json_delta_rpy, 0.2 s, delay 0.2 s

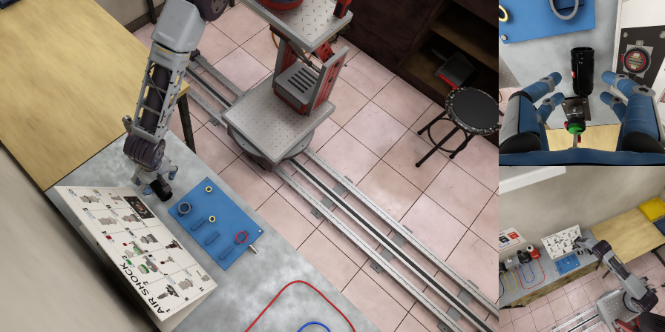R 765 132 876, -1 -11 -99, 99 -12 0, 60, tips 19 -38 147, 18 38 146, -18 38 146, -18 -38 147. Base. Camera 917 601 1907, -34 -27 -90, -70 71 6

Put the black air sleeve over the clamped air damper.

{"arm": {"position": {"x": 1.5, "y": 1.0, "z": -22.1}, "rotation": {"roll": 0.2, "pitch": -0.1, "yaw": 0.0}, "grip": 0.48}}
